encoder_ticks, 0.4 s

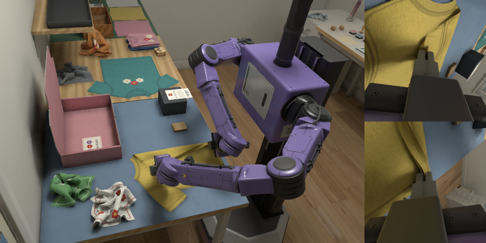R joints 107 -23 61 87 -16 -128 145, 296 29 26, -1 -72 -70, -2 -70 72, 4. L joints 96 45 64 90 -23 -53 27, 539 95 29, -1 -72 -70, -2 -70 72, 3. Torso joints 649. Base. Camera 750 825 896, -28 -71 -64, -95 31 7
3263,1789,2746,3040,1866,593,3703,4,3139,2565,2780,3071,1787,1443,2360,3,649,0,0,2048

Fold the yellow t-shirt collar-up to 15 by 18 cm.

3263,1788,2747,3040,1865,593,3702,2,3138,2564,2779,3072,1785,1446,2359,5,649,0,0,2048
